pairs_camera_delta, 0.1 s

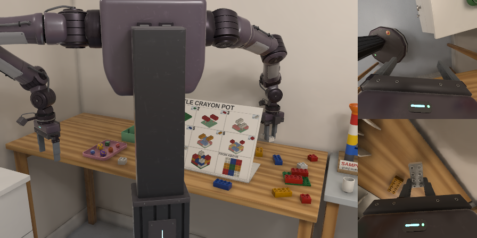R 431 84 1683, 0 95 31, 90 -13 42, 30. L -476 125 1307, -1 95 31, -70 -23 68, 110. Base. Camera 663, 1 -95 -31

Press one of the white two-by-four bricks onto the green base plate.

R: position x=+0 y=-16 z=-41 rotation rx=-0.3 ry=+3.1 rz=+1.8 grip=-10 | L: position x=+0 y=+0 z=-1 rotation rx=+0.0 ry=+0.0 rz=-0.1 | base forward=+0 left=+0 turn_left=+0.0
